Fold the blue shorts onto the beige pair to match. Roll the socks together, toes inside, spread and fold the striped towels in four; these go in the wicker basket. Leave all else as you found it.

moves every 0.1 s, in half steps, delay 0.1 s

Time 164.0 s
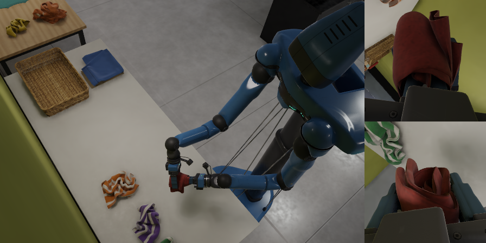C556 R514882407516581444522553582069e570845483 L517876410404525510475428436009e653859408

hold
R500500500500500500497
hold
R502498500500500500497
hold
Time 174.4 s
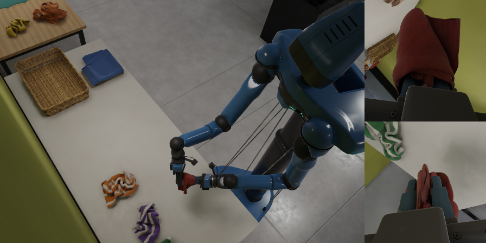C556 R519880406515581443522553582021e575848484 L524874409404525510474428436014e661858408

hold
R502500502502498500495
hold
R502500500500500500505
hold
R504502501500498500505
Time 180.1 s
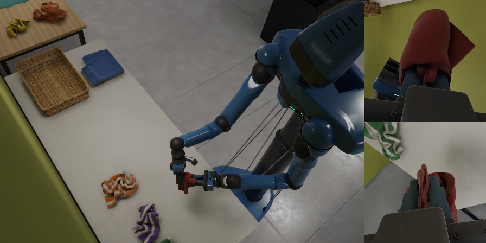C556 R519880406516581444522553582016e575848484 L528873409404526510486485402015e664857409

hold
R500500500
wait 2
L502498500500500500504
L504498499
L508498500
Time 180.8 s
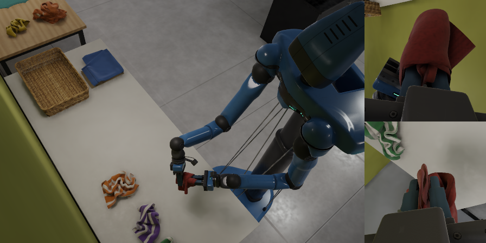C556 R519880406516581444522553582016e574848484 L528873409404526510486485402015e664857409

L512496500
L512496498
L514496497
L514496499
L512496500
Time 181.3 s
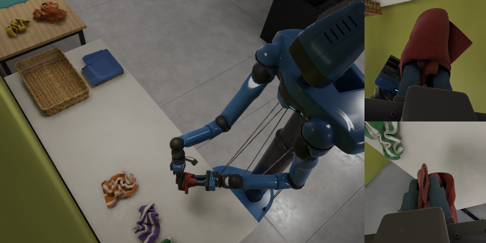C556 R519880406516581444522553582016e574848484 L531872409404526510486486402019e667857409

L512496500
L512496500
L508498498
hold
hold
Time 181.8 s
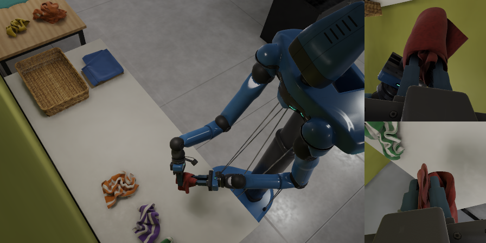C556 R519880406516581444522553582016e574848484 L534871408404526510486485402019e670856409

hold
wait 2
R496500501 L504498501
R492500502 L508496500
R490502502 L510496498
R488502502 L510498498
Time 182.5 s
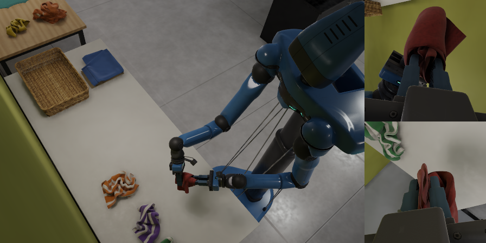C556 R518881406516581444522553582016e574848484 L535871408404526510486486402019e671856410

R486502501 L510498500
R484504501 L508498500
R480504502 L508498498
R478504502 L508496498
R480504502 L508496500
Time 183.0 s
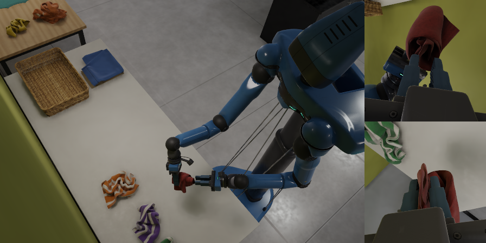C556 R514882407516581444522553582016e571846483 L537870408404526510486486402019e673855410

R484504503 L508498500
R490502502
L502500500
hold
hold
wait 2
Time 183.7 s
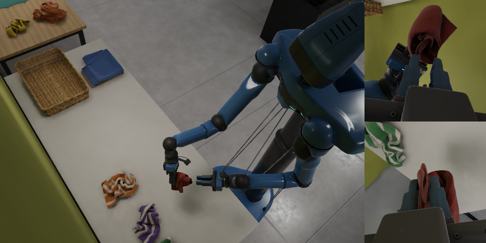C556 R511883407516581444522553582016e568844483 L539870408404526510486485402019e675854410

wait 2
R496500511503494504500
R488500523506488509500
R478500535511484514500
R474502544514478518500
R472502546514474520500
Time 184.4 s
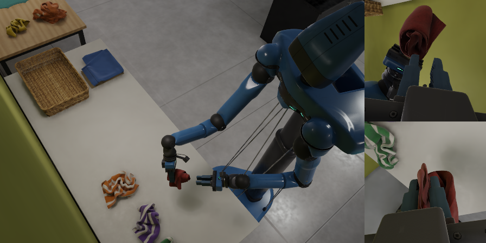C556 R507883413514585450509549587016e567844483 L539870408404526510486485402019e675854410

R470502547514474520500
R470502547514476520500
R471502549516476519500
R471502549516476519500
R470502547514476520500
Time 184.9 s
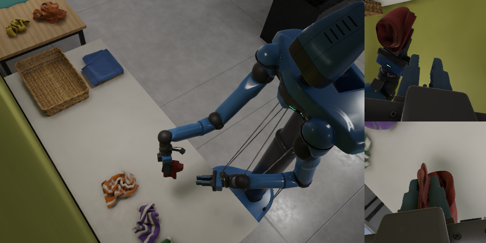C556 R499884426508593465479536591016e564842484 L539870408404526510486485402019e675854410

R470500547514474520500
R470500547514474522500
R468500547514476522500
R470502547514476520500
R470500547514476520500
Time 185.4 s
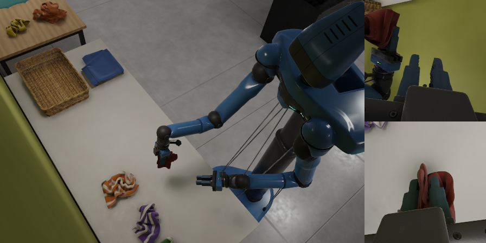C556 R491884439496597478452518586016e563842486 L539870408404526510486485402019e675854410

R468500547514476520505
R468500547514476520500
R468500547514476522500
R470498545516474521500
R470498545516474519500
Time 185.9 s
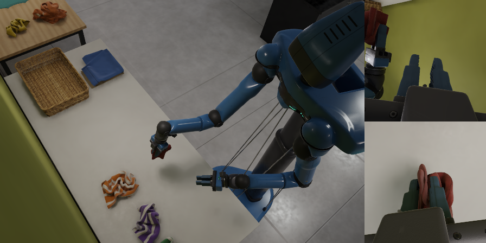C556 R482884452481598488432496573016e564844490 L539870408404526510486485402019e675854410

R468498545514476520500
R468500545514476520500
R468500545514476520500
R468498545514476522500
R468496545512476522500
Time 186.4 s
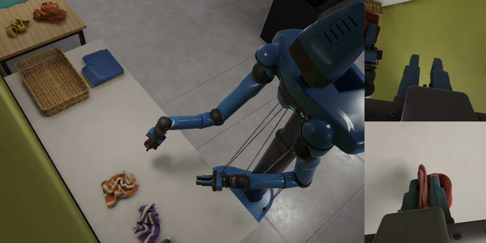C556 R473884465465594495419473553015e566846494 L539870408404526510486485402019e675854410

R470498545514476520500
R470498543514474520505
R468496543514474522500
R470498543514476522500
R470496543514476520500
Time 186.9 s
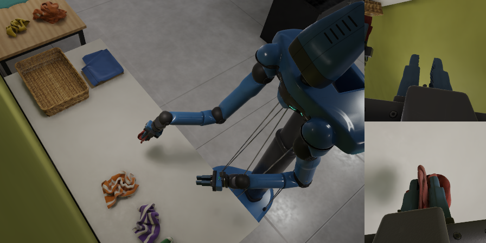C556 R464884477449586497417451527015e570849499 L539870408404526510486485402019e675854410

R470496543514476520500
R470498543514476520500
R470498543514476522500
R469496541512476520500
R476496533509480517500
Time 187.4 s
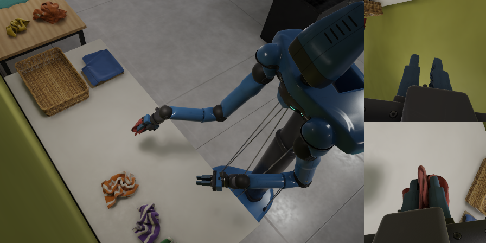C556 R456883489434575494425434501015e572851504 L539870408404526510486485402019e675854410

R484496523509486513500
R492498512
hold
R502498500500500500505
R502500500
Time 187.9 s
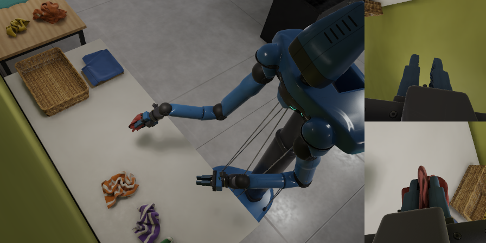C556 R452882493430571491430429492015e572851506 L539870408404526510486485402019e675854410

hold
hold
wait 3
L500496500502500502500
L500492500505498503500
L496486503509498506500
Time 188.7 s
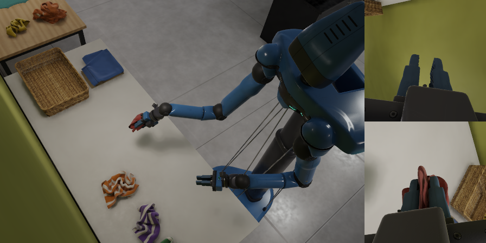C556 R453883493430571491430430492015e573851506 L539870408404525510486486402019e675854411

L495478505516498509500
L493470503523496512500
L492462502529494513500
L492456500534494516500
L493450497538494519500
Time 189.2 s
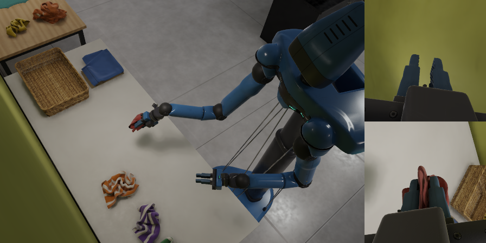C556 R453883493430571491430430492015e573851506 L537863409402515510491503400019e674854410

L494446491545492520500
L495444485551490521500
L496444478557488521500
L499446472561488523500
L501450465563486522500
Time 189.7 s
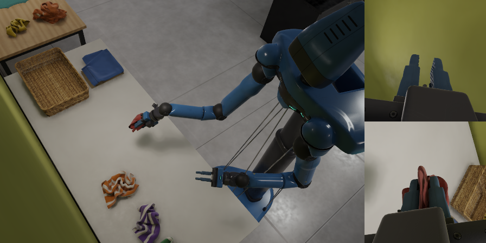C556 R453883493430571491430430492015e573851506 L535848405400493503494546411019e674855410

L504458456569486521500
L506468450573486520500
L508480446575484518500
L510494445579482517500
L512510445580482515500
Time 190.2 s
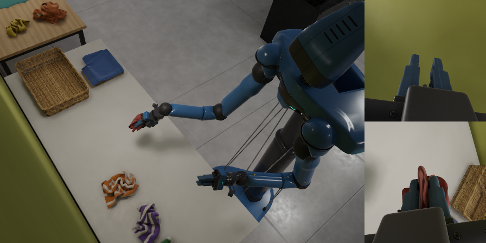C556 R453883493430571491430430492015e573851506 L536838393404480479490591459019e672855409

L512526449582482513500
L512540455583482508500
L512554465582482504500
L512564477582482502500
L510574490579482499500
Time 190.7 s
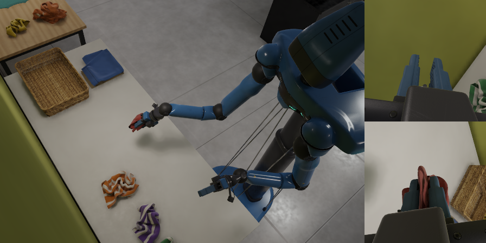C556 R453883493430571491430430492015e573851506 L539847379412499453481592533019e671856407

L507580503574482492500
L501584516566484481500
L494582532553490471500
L488574543540496464500
L483564550529504460500
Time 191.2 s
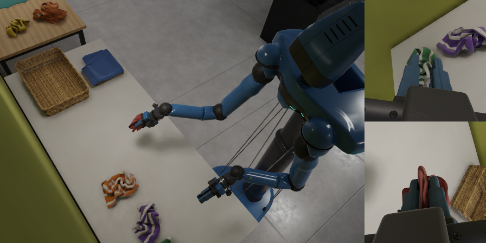C556 R453883493430571491430430492015e573851506 L540869382423542452481556580019e664857406

L482552556523512459500
L486542562519516460500
L490530563515520462500
L493520560514522467500
L497514558513522471500
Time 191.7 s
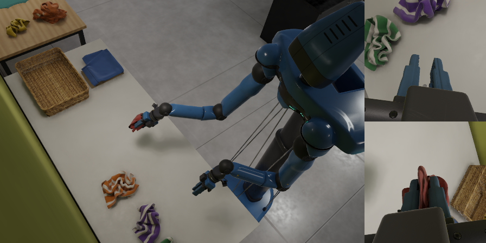C556 R452883493430571491430430492015e573851506 L536883398442576471508541591019e647860407

L500510553511522473500
L503504546510522478500
L504500540509518482500
L504498532507516484500
L503498524506512489500
